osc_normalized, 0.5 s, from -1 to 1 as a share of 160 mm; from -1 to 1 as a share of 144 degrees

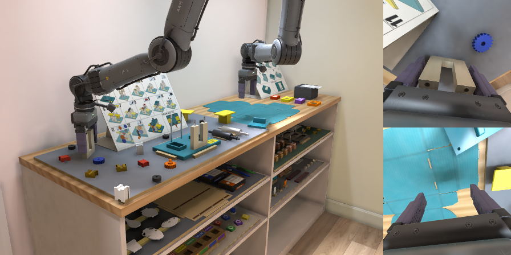R 349 -489 962, 0 0 -100, 0 100 0, 94. L 503 321 892, 0 0 -100, -58 82 0, 92. Base. Camera -498 977 1307, 60 -74 -30, -77 -63 0

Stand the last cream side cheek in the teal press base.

[0.000, 0.000, 0.000, 0.000, 0.000, 0.000, -1.00, 0.002, 0.000, -0.001, 0.000, 0.000, 0.000, -0.10, 0.000, 0.000, 0.000]
